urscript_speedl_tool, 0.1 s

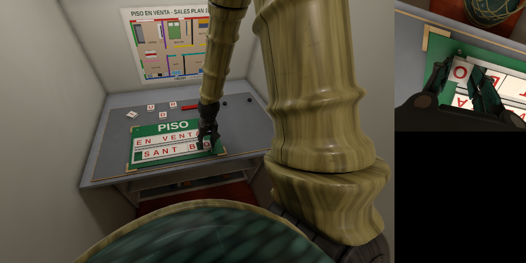R 47 607 470, 1 100 0, -98 1 -20, 44. Head -25 48. Camera 648, 0 74 67, 100 0 0

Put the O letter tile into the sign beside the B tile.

speedl(in_tool([0.000, 0.024, 0.000, 0.00, 0.00, 0.00]), a=5)
rq_move(165)
set_head([0.00, 0.00])
